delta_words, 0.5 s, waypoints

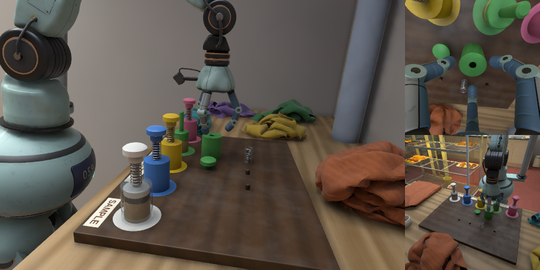R 35 189 666, 0 100 1, 48 0 88, 61, tips 0 -38 147, 33 19 147, -33 19 146. Base. Camera 297, 1 31 95, 100 -4 0

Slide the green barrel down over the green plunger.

R left 1 down 13 tipaway 0 close 1t500500500i500500500m500500500 B501500500
